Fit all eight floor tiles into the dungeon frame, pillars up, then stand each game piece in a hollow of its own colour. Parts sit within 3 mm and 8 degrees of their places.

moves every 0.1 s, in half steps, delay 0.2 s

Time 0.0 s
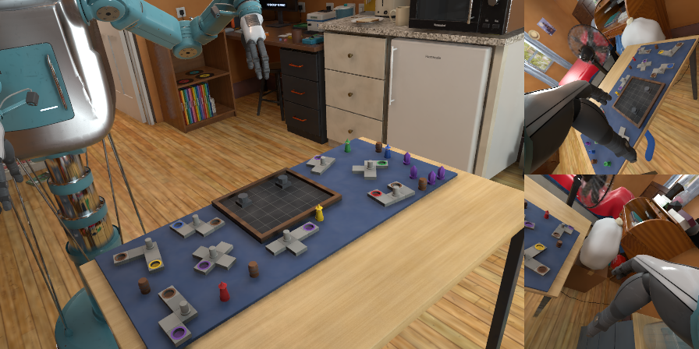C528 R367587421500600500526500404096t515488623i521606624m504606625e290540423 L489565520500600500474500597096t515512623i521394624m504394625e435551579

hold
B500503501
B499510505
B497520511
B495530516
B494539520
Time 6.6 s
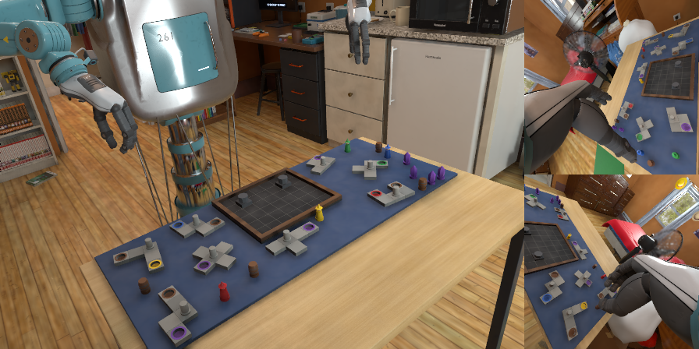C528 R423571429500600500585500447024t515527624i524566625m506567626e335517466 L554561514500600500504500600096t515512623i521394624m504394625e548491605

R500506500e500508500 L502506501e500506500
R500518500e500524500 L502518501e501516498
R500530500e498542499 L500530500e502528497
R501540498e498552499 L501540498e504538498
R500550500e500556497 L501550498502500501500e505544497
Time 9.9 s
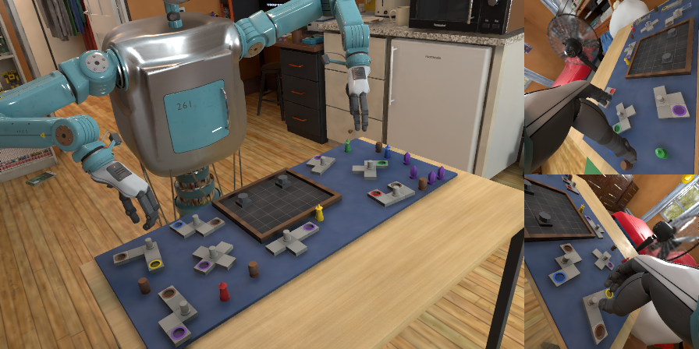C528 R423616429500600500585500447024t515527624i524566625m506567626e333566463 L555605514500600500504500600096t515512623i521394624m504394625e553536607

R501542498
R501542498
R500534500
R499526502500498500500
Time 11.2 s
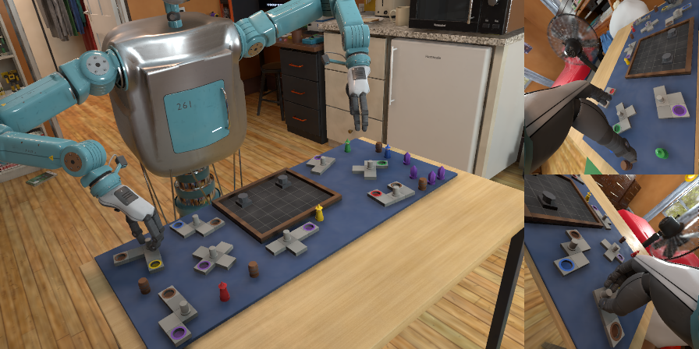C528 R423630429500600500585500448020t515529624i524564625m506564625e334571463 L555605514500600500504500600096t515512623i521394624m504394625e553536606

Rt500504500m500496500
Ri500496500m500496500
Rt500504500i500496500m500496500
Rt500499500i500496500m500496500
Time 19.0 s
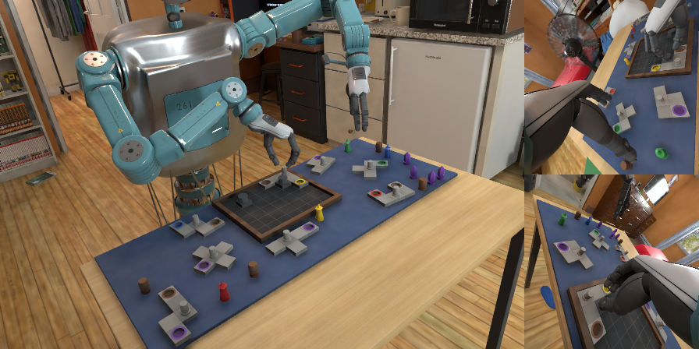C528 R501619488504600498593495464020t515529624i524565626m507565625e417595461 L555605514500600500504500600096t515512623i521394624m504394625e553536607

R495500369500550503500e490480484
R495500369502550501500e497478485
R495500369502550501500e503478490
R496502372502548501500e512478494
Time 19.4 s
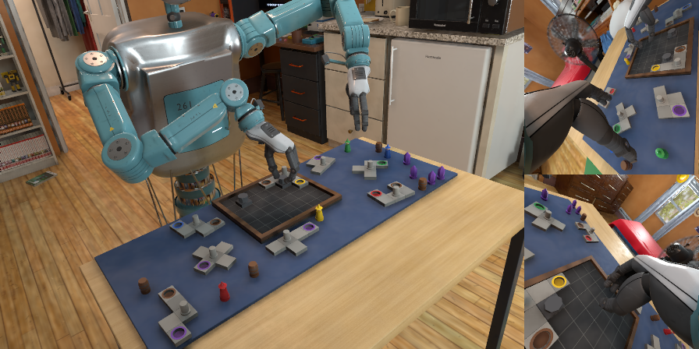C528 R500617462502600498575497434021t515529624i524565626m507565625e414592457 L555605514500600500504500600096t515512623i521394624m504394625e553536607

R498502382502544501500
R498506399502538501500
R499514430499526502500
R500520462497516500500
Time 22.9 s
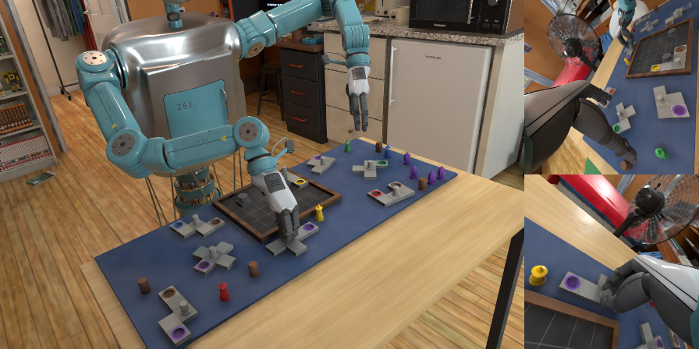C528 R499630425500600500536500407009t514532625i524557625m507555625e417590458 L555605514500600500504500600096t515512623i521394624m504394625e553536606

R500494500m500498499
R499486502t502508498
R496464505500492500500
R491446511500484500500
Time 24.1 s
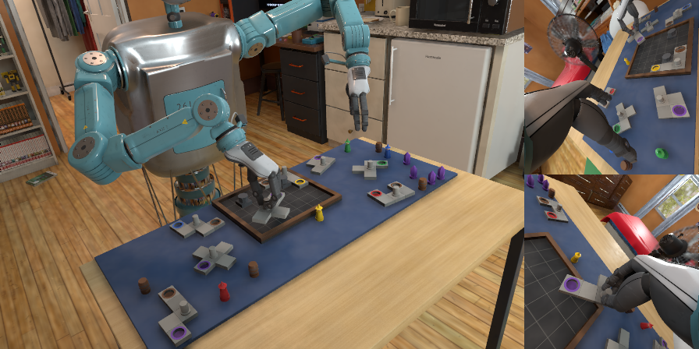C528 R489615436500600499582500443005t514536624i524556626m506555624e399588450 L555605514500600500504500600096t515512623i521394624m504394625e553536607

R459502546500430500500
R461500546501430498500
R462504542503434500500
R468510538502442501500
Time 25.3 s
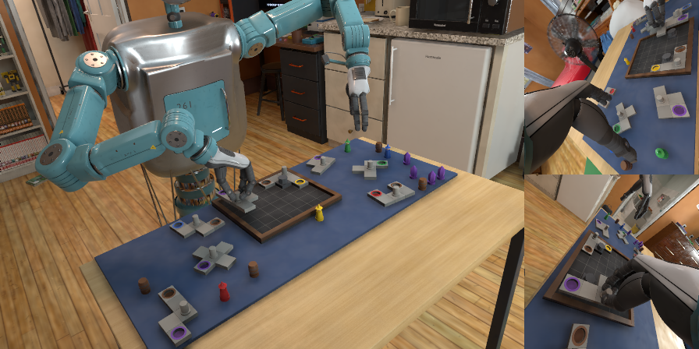C528 R472621455500600500594500535005t514536624i524556626m506555625e382589449 L555605514500600500504500600096t515512623i521394624m504394625e553536607

hold
hold
hold
R500502500503500500500
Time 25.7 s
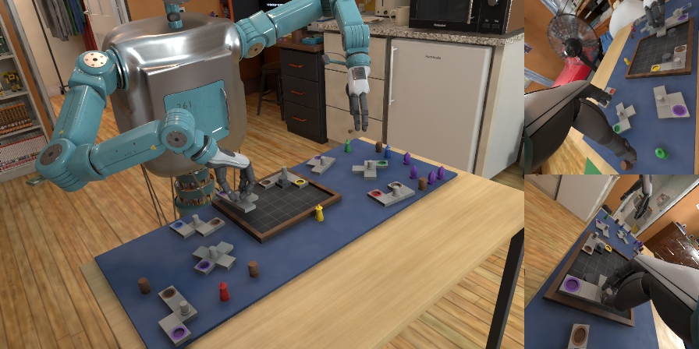C528 R472621455500600500594500535005t514536624i524556626m506556625e382589449 L555605514500600500504500600096t515512623i521394624m504394625e553536607

R498506499507502498500
R500510497510504497500
R500512497511506499500
R501512498508506499500
R500512500
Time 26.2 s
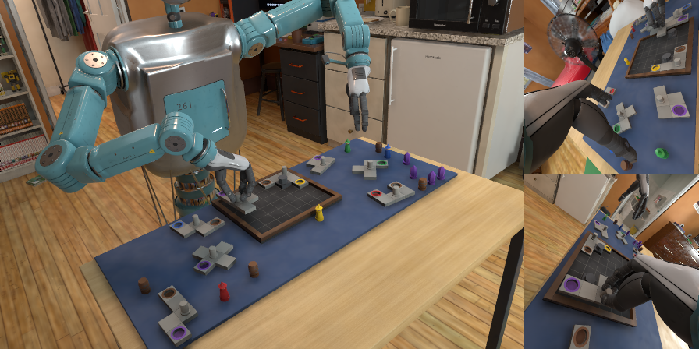C528 R472622455501600504594498533005t514536624i524556626m506556625e381590450 L555605514500600500504500600096t515512623i521394624m504394625e553536607

R498512499
R500512500
R500512500
R499512502e496498499
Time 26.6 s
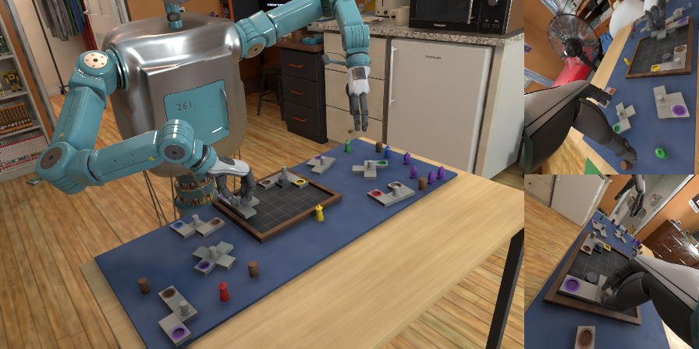C528 R472625454502600508595496531005t514536624i524556626m506556625e381592451 L555605514500600500504500600096t515512623i521394624m504394625e553536607

R499510502
R497508500
R497508500
R500508500
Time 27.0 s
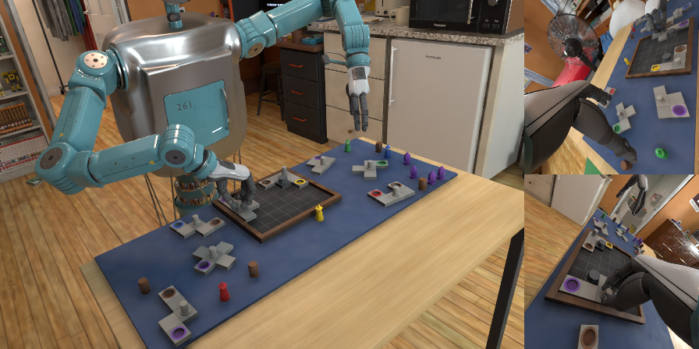C528 R472627455502600508595496531005t514536624i524556626m506556625e380592451 L555605514500600500504500600096t515512623i521394624m504394625e553536607

hold
Rt503509497i498490496m500498500
L500500500
hold
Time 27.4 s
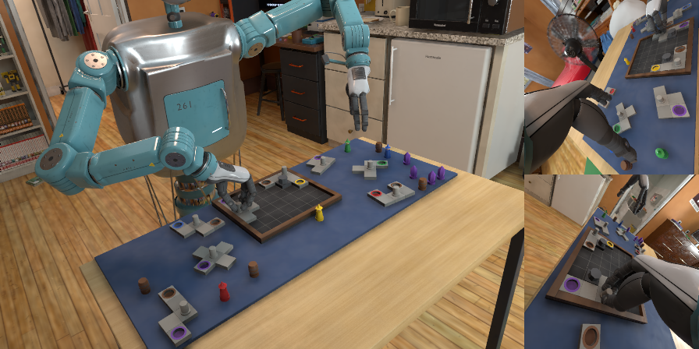C528 R472629455502600508595496531005t514536624i525555626m506555625e380592451 L555605514500600500504500600096t515512623i521394624m504394625e553536607

hold
Rt502507499i498494498m500499500
Rt500502500i500499500m500500499
Rt500499500i500501500m500501500
Rt500499500i500501500m500502500
Rt500498499i500502499m500502500
Rt500497500i500502500m500503500
Rt501493500i500509500m500508500
Rt501495500i499508500
Rt501498500i499505499
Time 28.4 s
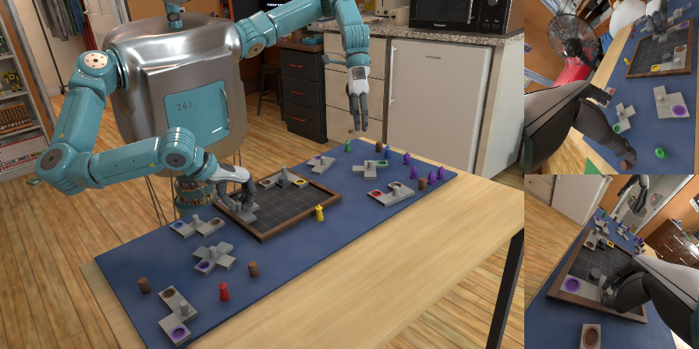C528 R472629455501600508595496531010t514533624i525558626m506558625e380593451 L555605514500600500504500600096t515512623i521394624m504394625e553536607

hold
R500498500
R500492500
R498480499
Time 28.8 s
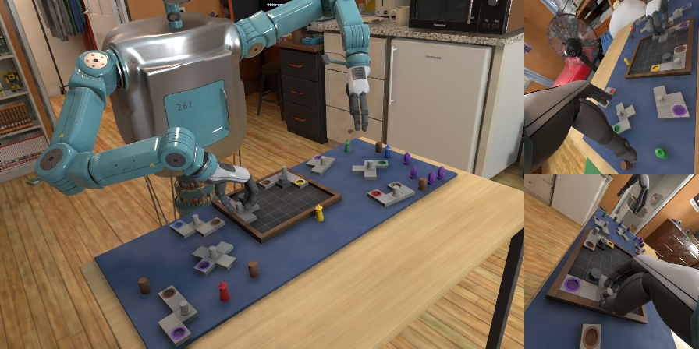C528 R472629455502600508595496531021t515529624i524565625m506565625e380593451 L555605514500600500504500600096t515512623i521394624m504394625e553536607

R498462493500502500500
R495450483500508500500
R488454457500522500500
R480466431497538500500
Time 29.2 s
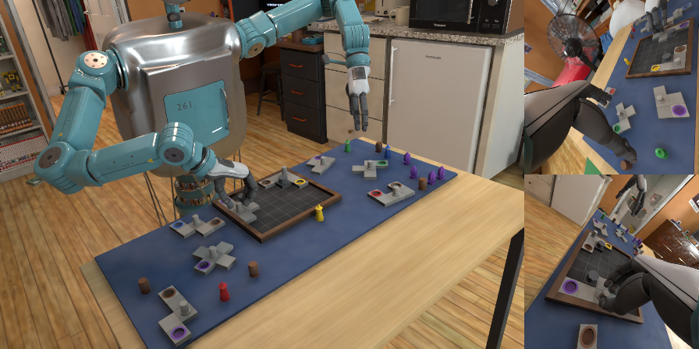C528 R472624454502600508595496530021t515529624i524565625m506565625e380591450 L555605514500600500504500600096t515512623i521394624m504394625e553536607

R472482402496552502500
R469494387496560502500
R465498379496566502500
R464500378498566503500
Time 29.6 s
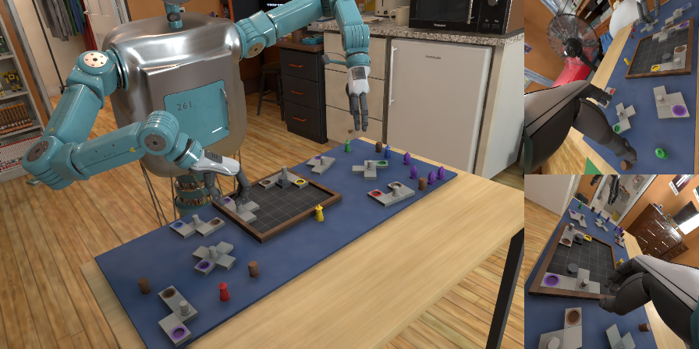C528 R468617440503600506600497506021t515529624i524565625m506565625e375586449 L554605514500600500504500600096t515512623i521394624m504394625e553536607

R465500376498566503500
R468500376498568503500
R466500377498568503500
R467502380496564505500
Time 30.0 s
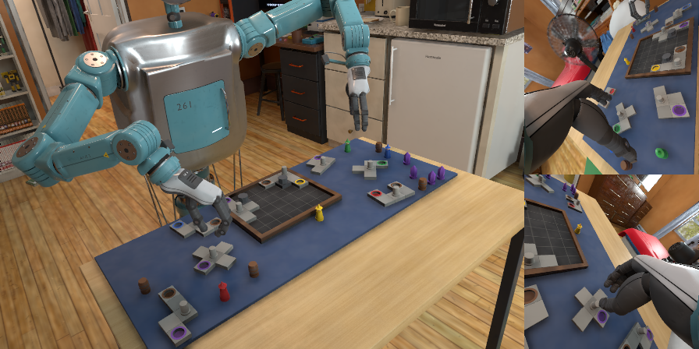C528 R461617414503600503591499459021t515529624i524565625m506565625e372584448 L554605514500600500504500600096t515512623i521394624m504394625e553536607

R469504390496558505500
R476508407498550503500
R484516436498536503500
R491522463498520503500
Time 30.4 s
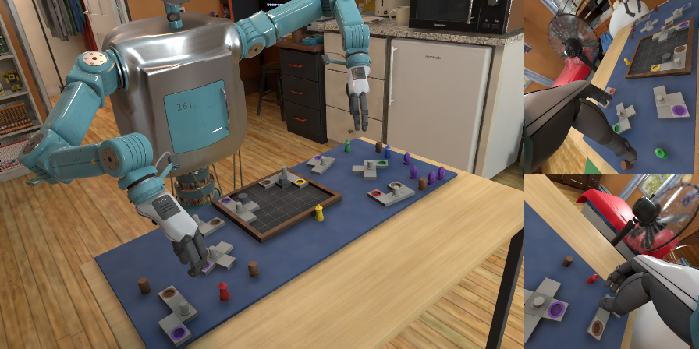C528 R454617392501600501567500425021t515529624i524565625m506565625e378582446 L554605514500600500504500600096t515512623i521394624m504394625e553536607

R497518485497508500500
R501510496
R500506500
hold
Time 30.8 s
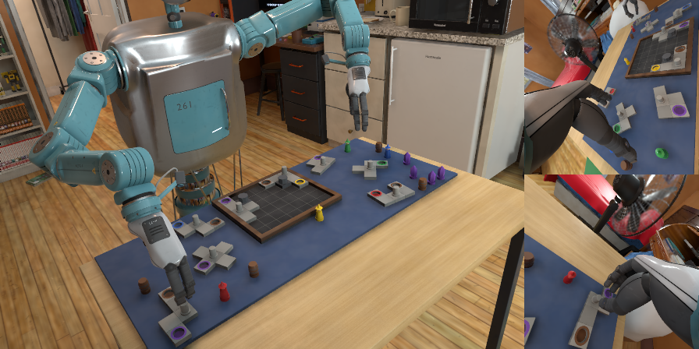C528 R451620380500600500548500412021t515529624i524565625m506565625e383582446 L555605514500600500504500600096t515512623i521394624m504394625e553536607

hold
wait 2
R500502500t500498500i500501500m500501500
R500508500
R500518500e500500500
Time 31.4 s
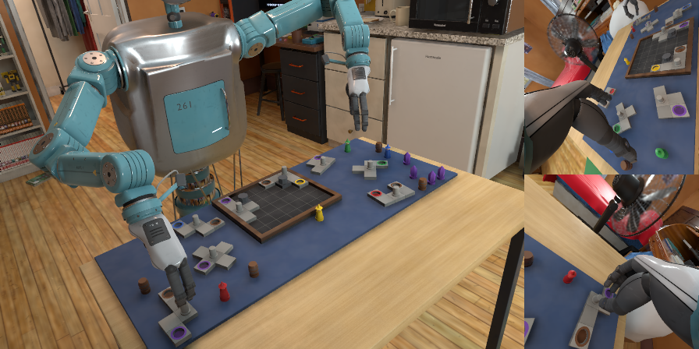C528 R451621380500600500548500412021t515529624i524565625m506565625e383582446 L555605514500600500504500600096t515512623i521394624m504394625e553536607

R498528499e500504500
R498532499
R500534500
R500522500
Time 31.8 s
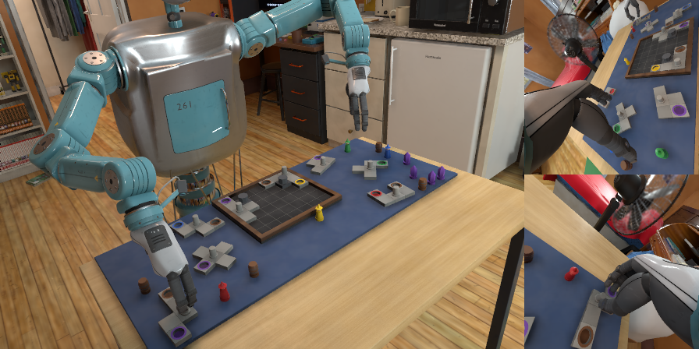C528 R451626379500600500548500412024t515527624i524566625m506566625e383582446 L555605514500600500504500600096t515512623i521394624m504394625e553536607

R500512500
R500506500
hold
hold
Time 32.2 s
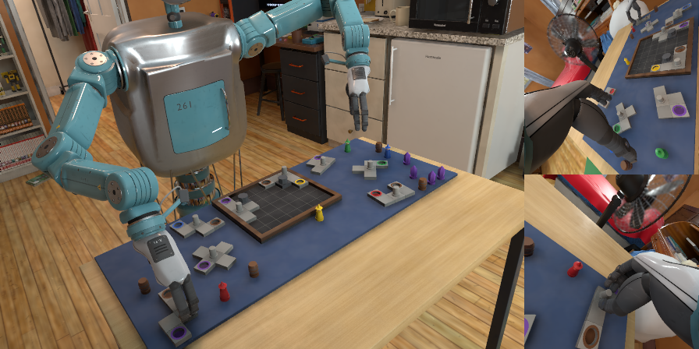C528 R451630379500600500548500412024t515527624i524566625m506566625e383584447 L554605514500600500504500600096t515512623i521394624m504394625e553536607

hold
Rt500506500i500496500m500496500
hold
Rm500496500
Rt500505500i500496500m500495500
Rt500504500i500496500
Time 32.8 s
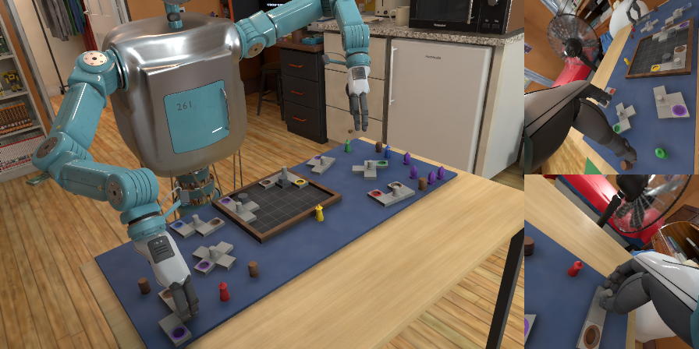C528 R451630379500600500548500412017t515531624i524563625m506563625e383585447 L555605514500600500504500600096t515512623i521394624m504394625e553536607

Rt500505500i500496500m500495500
Rt500505500i500496500m500495500
Rt500500499i500498500m501500500
Rt501504498m500499499
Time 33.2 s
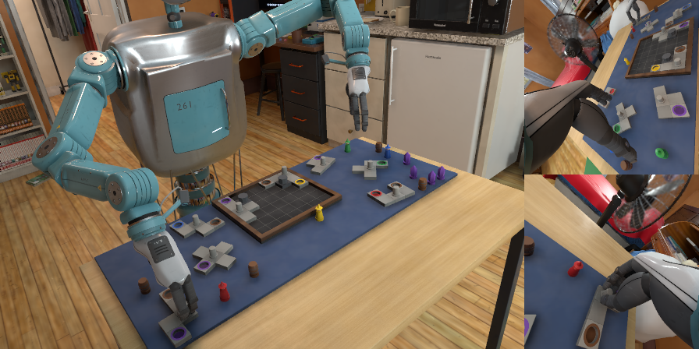C528 R451630379500600500548500412009t515535625i524559625m506559625e383585447 L555605514500600500504500600096t515512623i521394624m504394625e553536607

Rt501509497i499498499m500497498
Rt501512496i499496498m499495497
Rt501511497m500496498
R500496500i499495498m500496498
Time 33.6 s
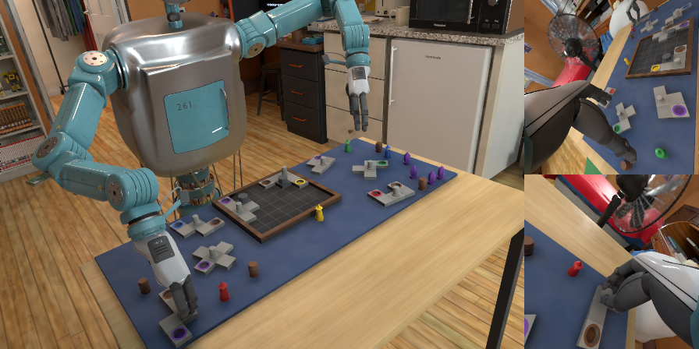C528 R451630379500600500548500412007t515537624i524559625m506558625e383585447 L555605514500600500504500600096t515512623i521394624m504394625e553536607

R500490500
R502476507500498500500
R505458517500494500500
R513444538500484500500
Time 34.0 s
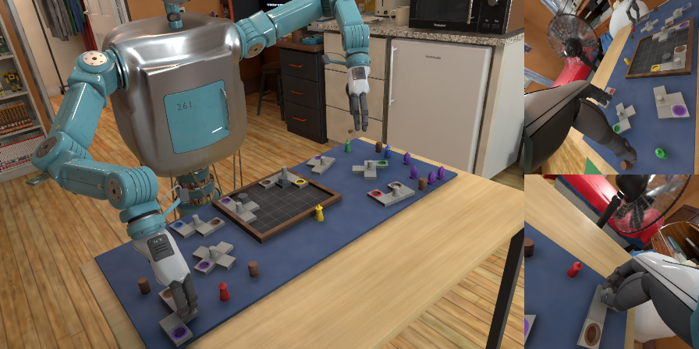C528 R451629379500600500548500412006t515537624i524559625m507557625e383584447 L555605514500600500504500600096t515512623i521394624m504394625e553536607

R521440567502472501500
R528452593502460501500
R533472610500452500500
R537490618500450500500e473504505
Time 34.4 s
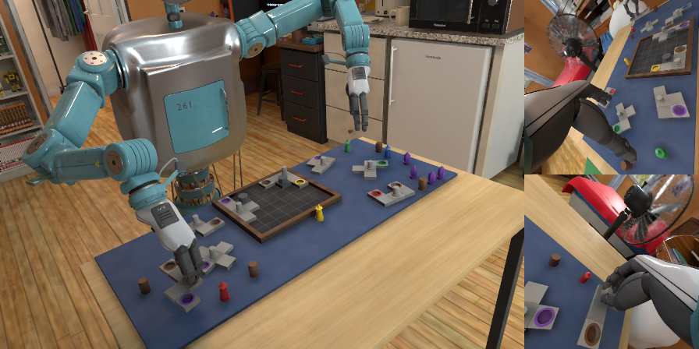C528 R454617390500600500561500420006t515538624i524559625m507557625e379582446 L555605514500600500504500600096t515512623i521394624m504394625e553536607

R539498622502448501500
R539500622502448501500
R539500622503448500500
R538502624503448500500
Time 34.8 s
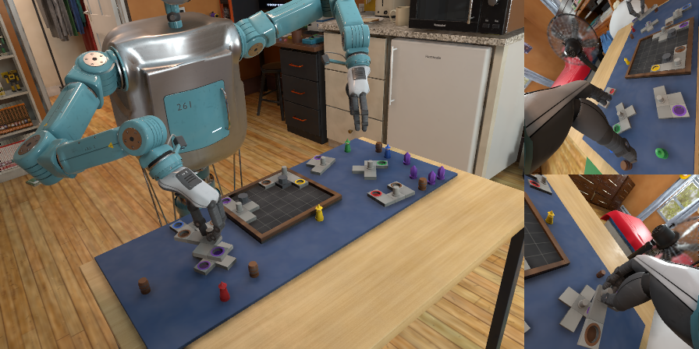C528 R462615415500600499585500447006t515538624i524559625m507557625e374583447 L555605514500600500504500600096t515512623i521394624m504394625e553536607

R538502624503446500500
R538500624502446501500
R539500622502448501500
R540500620500448500500
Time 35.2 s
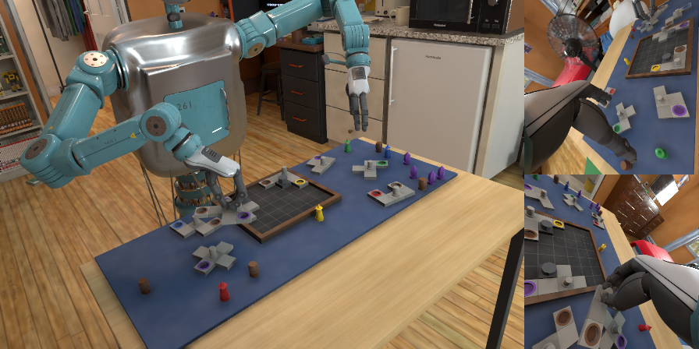C528 R470615441500600500599500483006t515538624i524559625m507557625e376585448 L555605514500600500504500600096t515512623i521394624m504394625e553536607

R538500621501448498500
R534502616503452500500e556506506
R531506603502456501500
R526514581500466500500
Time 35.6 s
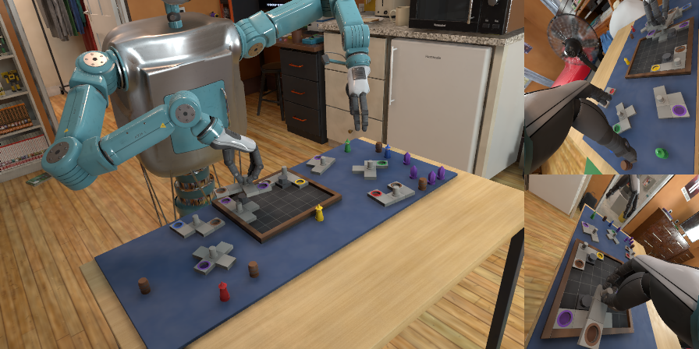C528 R478615466500600500598500521006t515538624i524559625m507557625e386588449 L555605514500600500504500600096t515512623i521394624m504394625e553536607

R518526552501478498500
R507526526501488498500
R503518510
R502510501
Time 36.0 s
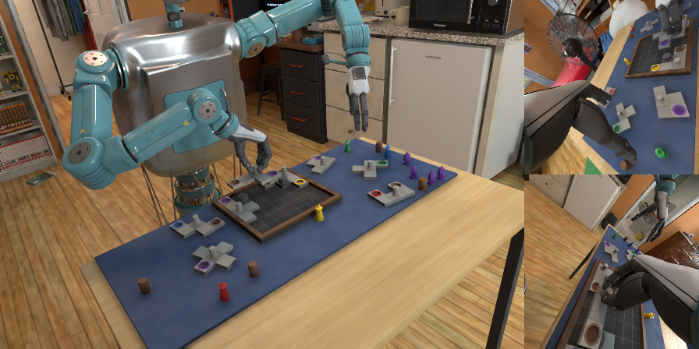C528 R483619481500600500591500542006t515538624i524559625m507557625e395590451 L555605514500600500504500600096t515512623i521394624m504394625e553536606

hold
hold
hold
hold
hold
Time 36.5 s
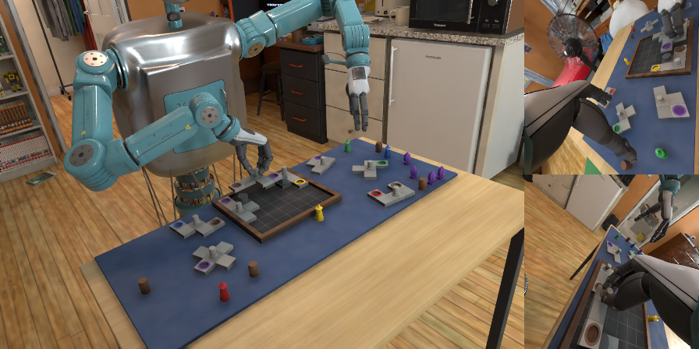C528 R483621482500600500591500542006t515538624i524559625m507557625e396592452 L555605514500600500504500600096t515512623i521394624m504394625e553536607

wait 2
R498502499
R497506498
R497510498
R496510499498502499500
R496510499
R498510499
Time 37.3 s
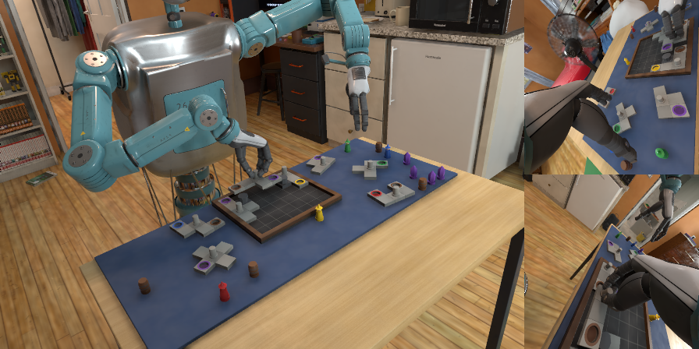C528 R482622482500600500591500542006t515538624i524559625m507557625e395592452 L555605514500600500504500600096t515512623i521394624m504394625e553536607

R500510500
R500512500
R500512500
R500512500
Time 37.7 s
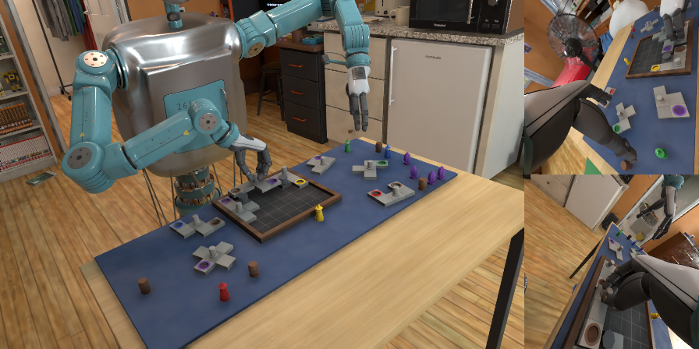C528 R482625481501600499591499542006t515538624i524559625m507557625e394594452 L555605514500600500504500600096t515512623i521394624m504394625e553536607

R502510501
R502510501
R502510501
R500508500
